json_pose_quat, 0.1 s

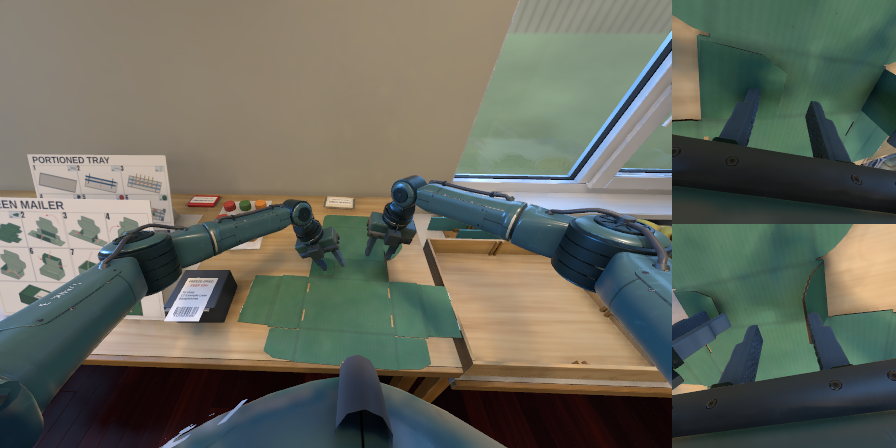R 555 -75 88, 0 21 -98, 1 -98 -21, 47. L 551 52 32, 2 -42 -91, 1 -91 42, 48. Base. Camera 109 8 575, 75 6 -66, 8 -100 0
{"right": {"position": [0.555, -0.075, 0.088], "rotation": [0.104, -0.995, -0.006, -0.003], "gripper": 0.047}, "left": {"position": [0.551, 0.052, 0.032], "rotation": [0.214, 0.977, 0.007, 0.007], "gripper": 0.048}, "base": [0.000, 0.000, 0.000]}

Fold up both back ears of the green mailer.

{"right": {"position": [0.554, -0.053, 0.059], "rotation": [0.156, -0.988, -0.005, 0.001], "gripper": 0.048}, "left": {"position": [0.549, 0.047, 0.024], "rotation": [0.221, 0.975, 0.006, 0.001]}}
